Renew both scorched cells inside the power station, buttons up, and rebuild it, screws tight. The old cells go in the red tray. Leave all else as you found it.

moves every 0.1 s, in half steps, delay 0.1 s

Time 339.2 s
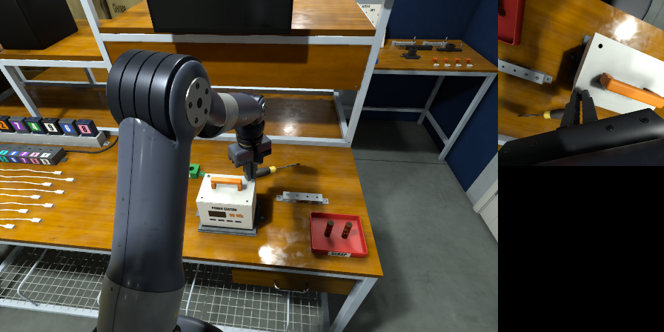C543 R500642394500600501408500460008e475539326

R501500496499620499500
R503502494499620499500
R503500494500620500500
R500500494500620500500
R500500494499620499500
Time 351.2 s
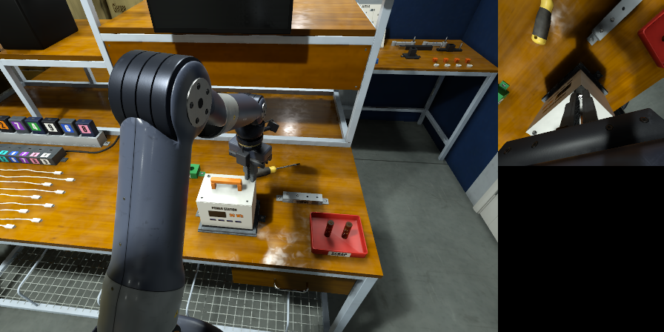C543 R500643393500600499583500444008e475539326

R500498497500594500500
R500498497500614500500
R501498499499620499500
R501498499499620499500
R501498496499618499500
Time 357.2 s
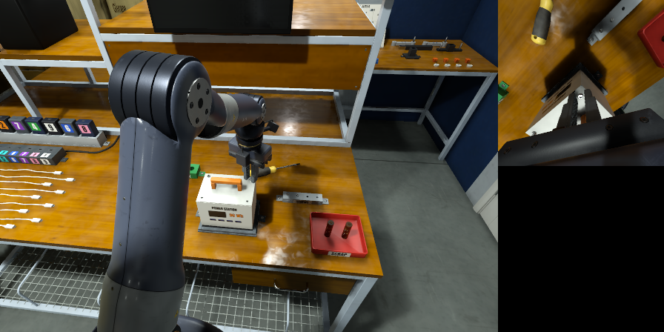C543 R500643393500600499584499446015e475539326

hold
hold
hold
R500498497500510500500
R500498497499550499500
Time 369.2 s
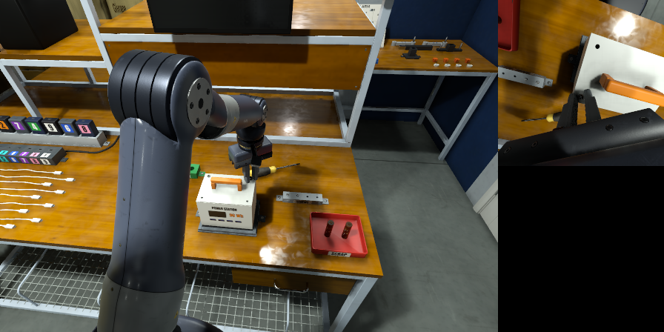C543 R500643393499600501416500446015e476539326

R500498497500380500500
R500500497500380500500
R500500497500380503500
R501500499500382503500
R501498499501382501500
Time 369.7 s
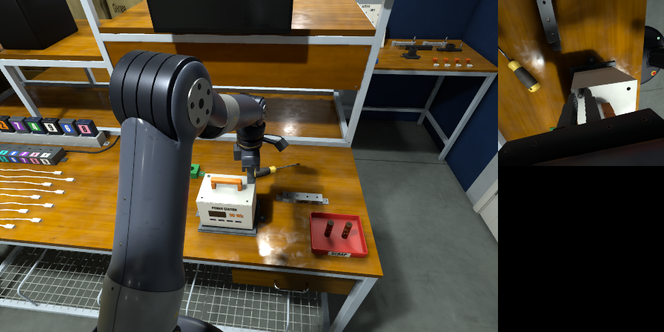C543 R500643393499600499523500403015e476539326

R500498497500380500500
R500498497500388500500
R500500500501428501500
hold
hold
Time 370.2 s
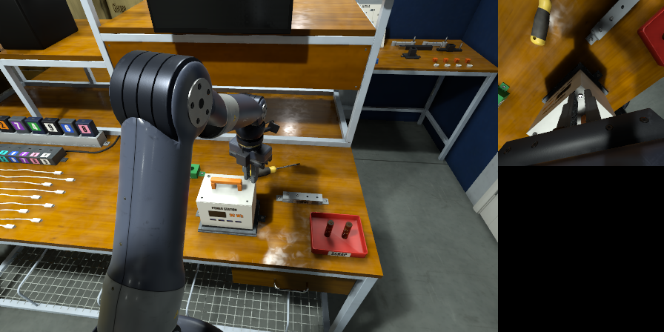C543 R500643393499600499584500446015e476539326

hold
R500498497500500500485
hold
hold
hold
R500500497500528500500
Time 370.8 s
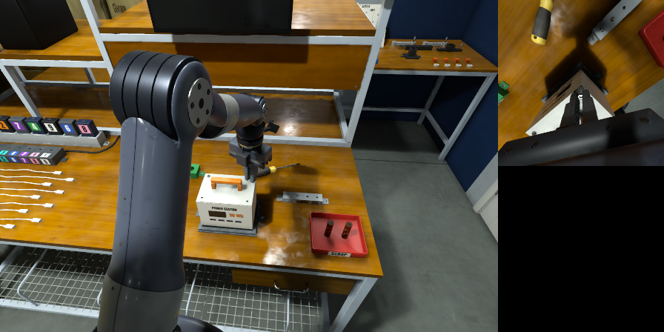C543 R500643393499600499584500446008e476539326

R500500497500574497500
R500500497499606499500
R500500497500620500500
R500500497500620500500
R501500496499622499500
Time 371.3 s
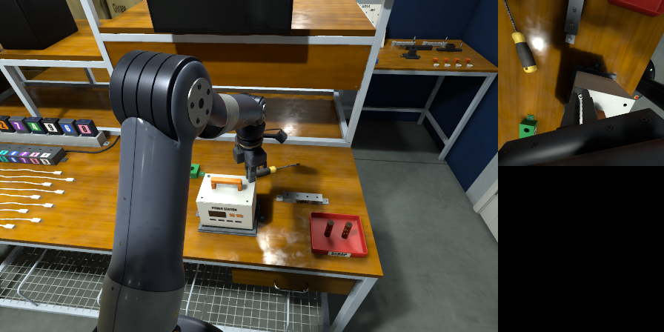C543 R500643393499600500530500405007e476539326

R501500496499620499500
R501500496499618499500
R501500496499620499500
R501500496499620499500
R501500496499620499500
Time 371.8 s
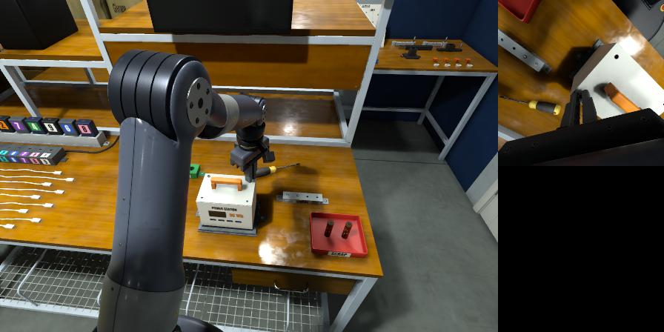C543 R500643394499600501420500440007e475539326

R501500496500620500500
R500500494500620500500
R500500494499620501500
R500500494497620500500
R500500497499622499500
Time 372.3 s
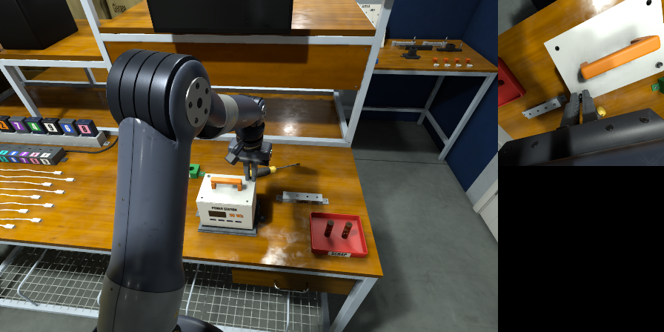C543 R500643393500600502406500535008e475539325

R501500499500622500500
R501500499500622500500
R503500497499618499500
R501500496500620497500
R501500496500622497500
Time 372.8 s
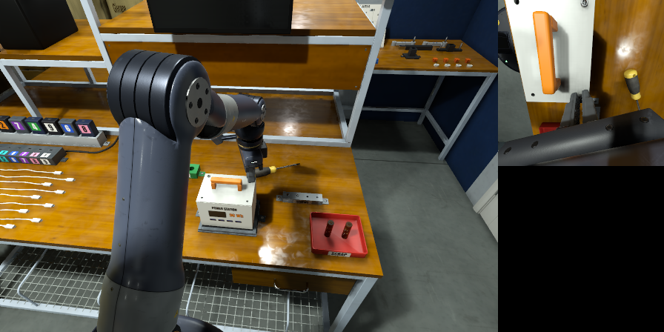C543 R500643393501600500503500600008e475539326

R501500496499622499500
R501500496500620500500
R500500497500620500500
R500500497499618499500
R500500497499618499500
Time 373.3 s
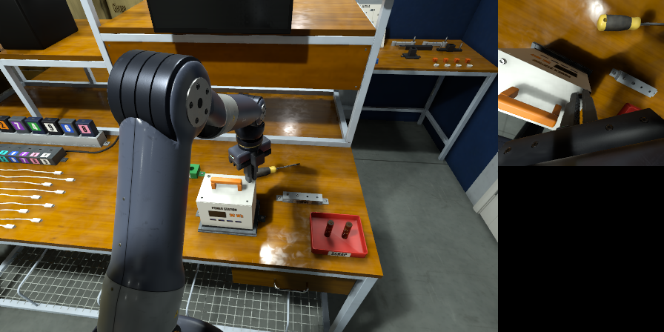C543 R500643393501600499591500540008e475539326

R500500497500594500500
R500500497500548500500
hold
hold
R501500499500500500510
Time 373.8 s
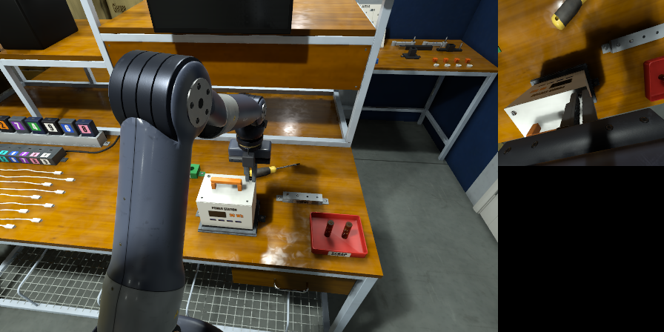C543 R500643393500600499599500488007e475539326

R501500499500500500508
hold
hold
R499494499
R499478499
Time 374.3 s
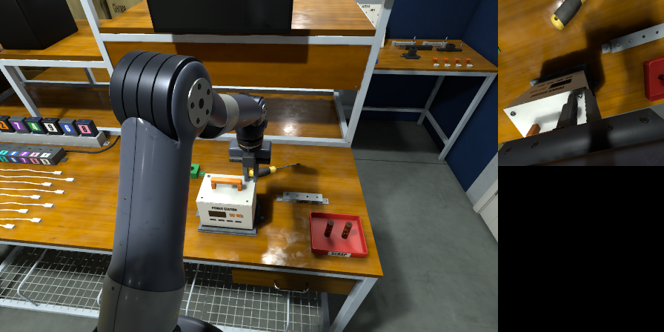C543 R500644393500600499599500488015e476539326

R501458499500494500500
R504452498500466500500
R510458501501432501500
R520472505501408501500
R529486507500392500500
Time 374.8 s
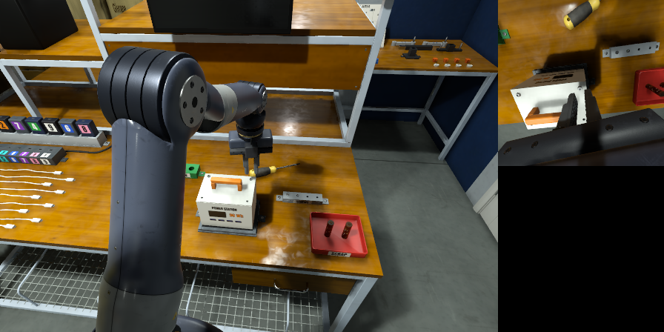C543 R501634393500600499597500523015e475537323

R533506509500388500500
R533518509501386501500
R531526507500386503500
R529526507500386500500
R529528507500386500500
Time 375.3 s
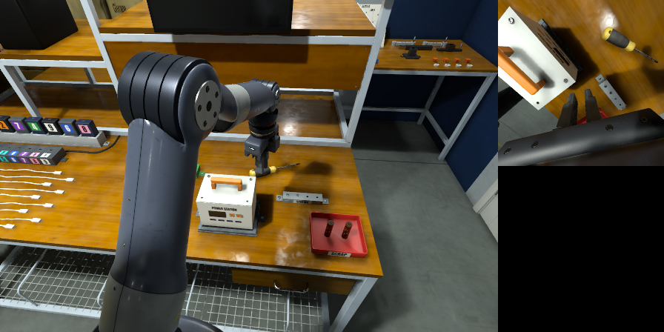C543 R509636396501600500539500592015e479540326

R527528506501386501500
R527530506501386501500
R527530506501384501500
R524530506500386500500
R524528506500386500500
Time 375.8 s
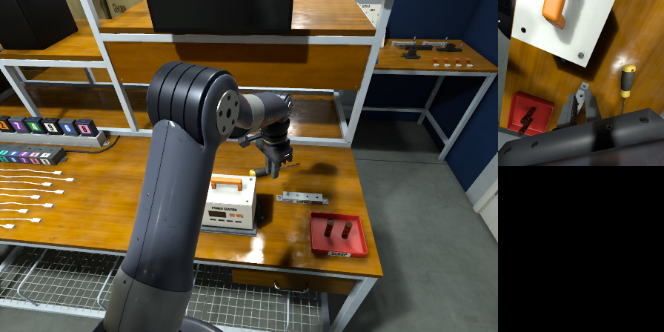C543 R517644398500600501438500578015e484545331

R524528506501386501500
R523530505501386501500
R524530506501384501500
R524530506500386500500
R524532503500386500500
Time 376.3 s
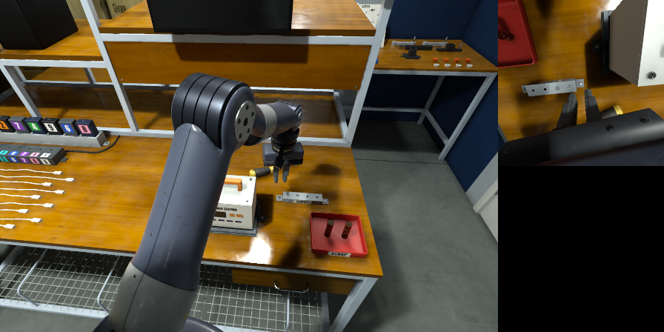C543 R523653400499600501402499482015e489551335

R523532505501384501500
R521532503501384501500
R517534502503390500500
R514536502503418500500
R510534501500454500500
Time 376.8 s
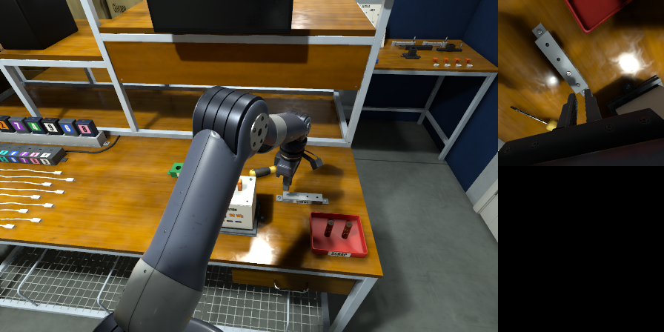C543 R530663402499600500474500403015e495560340

R504520498500478500500
hold
hold
hold
hold
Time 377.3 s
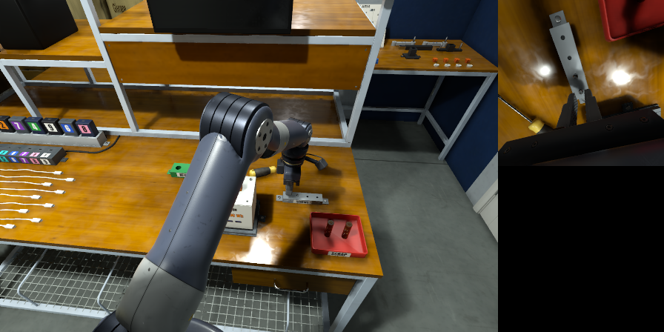C543 R531667402499600500489500401015e495561341

hold
R499498499
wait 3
R499510499
R499522499
R499524499
R500516500
R499508499
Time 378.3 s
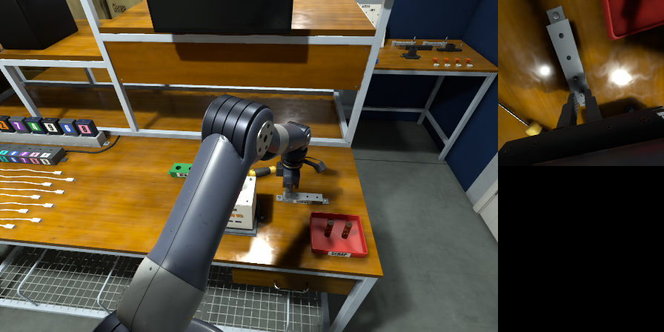C543 R530671402499600500489500401015e496564343

R500502497
R500498497
hold
R499498499500500500484
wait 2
R501498499
hold
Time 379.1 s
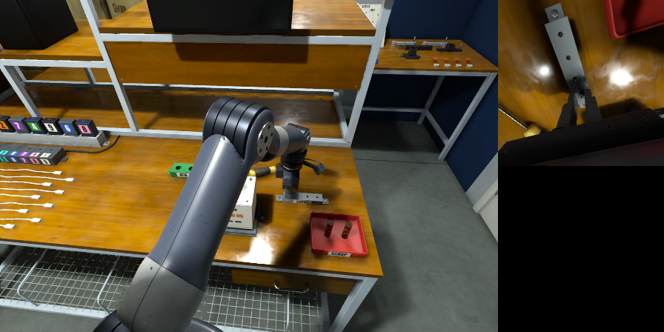C543 R530672402499600500489500401015e496564343

hold
hold
hold
R500496497
R500484497500498500500
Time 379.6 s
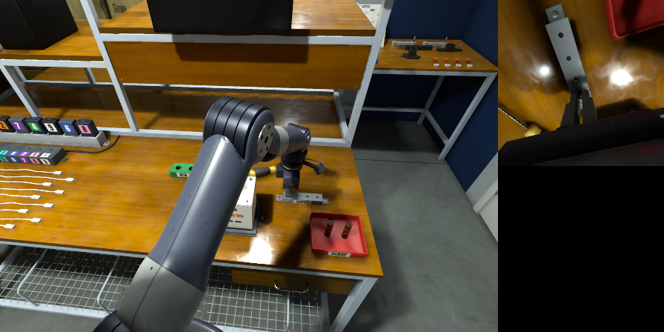C543 R530672402499600500489500401008e496564343

R496468496500492500500
R487448488500478500500
R475430477500464500500
R462422462500456500500
R448420453500448500500
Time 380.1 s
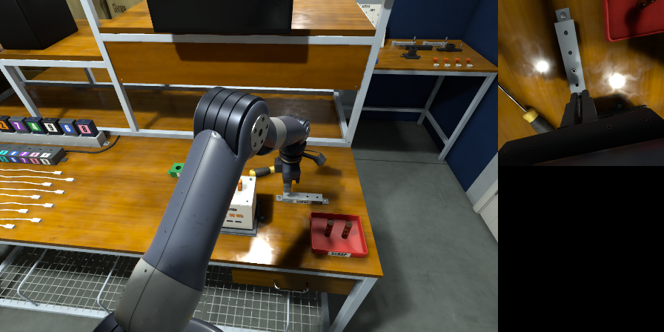C543 R527659399499600500508500400007e491552336

R444424449500448500500
R443424447499446501500
R441430446499446501500
R438438443499448501500
R431456436499448501500
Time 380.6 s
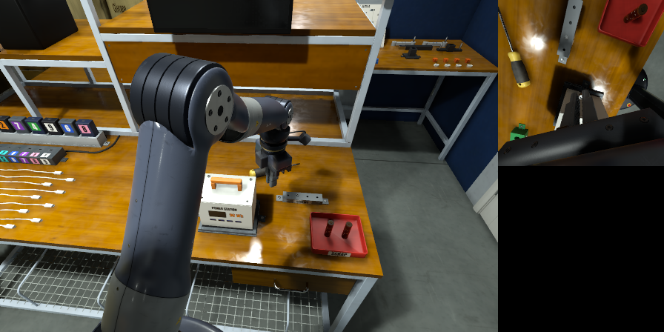C543 R511639385500600499555499417007e478535319

R429478435500450503500
R444500449501460501500
R465510468500474500500
R484510485499488501500
R495504493499496501500
